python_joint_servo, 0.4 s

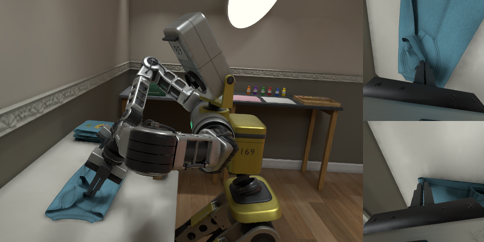R joints 125 22 -127 123 -119 62 21, 462 -81 806, 65 -1 -76, -76 1 -65, 5. L joints 120 57 -118 137 -109 72 -8, 399 194 811, 48 0 -88, -88 1 -48, 2. Torso joints 219. Base. Camera 163 977 1255, -1 -96 -27, -100 0 6
right.servo_j([2.174, 0.379, -2.220, 2.155, -2.069, 1.083, 0.373])
right.gripper.move(0.005)
left.servo_j([2.097, 0.993, -2.051, 2.394, -1.909, 1.251, -0.133])
left.gripper.move(0.002)
torso.move(0.219)
base.move(0.000, 0.000, 0.000)

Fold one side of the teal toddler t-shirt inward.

right.servo_j([2.187, 0.396, -2.201, 2.128, -1.958, 1.057, 0.282])
right.gripper.move(0.030)
left.servo_j([2.104, 0.994, -2.038, 2.377, -1.835, 1.258, -0.169])
left.gripper.move(0.028)
